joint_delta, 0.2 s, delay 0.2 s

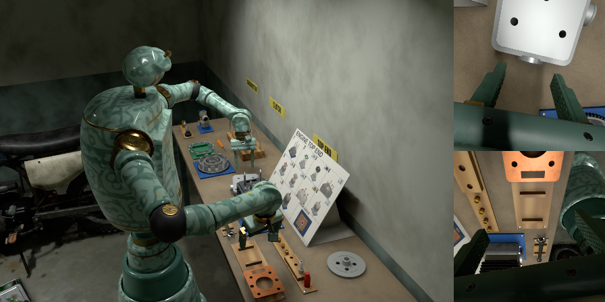R joints 74 66 -78 103 -109 92 68, 429 -297 150, -9 33 -94, -88 -46 -8, 110. L joints 69 70 -87 110 -115 73 109, 403 307 79, 2 -26 -96, -100 -3 -1, 58. Torso joints 354. Base. Camera 380 -1330 976, -3 89 -45, 100 0 -6

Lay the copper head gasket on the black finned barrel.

R393479499348567407471500 B500500500
